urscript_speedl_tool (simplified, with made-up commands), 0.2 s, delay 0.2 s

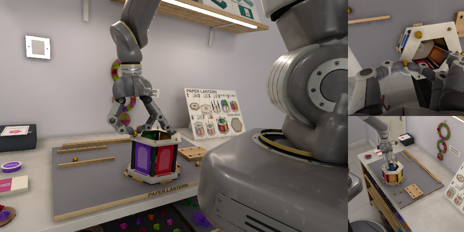R -100 193 592, 11 99 4, 93 -12 35, 9, tips 0 -18 158, 30 103 172, 0 14 159, -30 107 171. Base. Camera 351, 2 21 98, 100 -10 0

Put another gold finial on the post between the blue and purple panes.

speedl(in_tool([-0.002, 0.006, -0.006, 0.00, 0.00, 0.00]), a=5)
rq_move(233)
set_thumb([0.000, -0.009, -0.001])
set_index([0.000, -0.006, -0.001])
set_middle([0.000, 0.008, 0.001])
set_ring([0.000, -0.005, 0.003])
set_base([0.000, 0.000, 0.00])
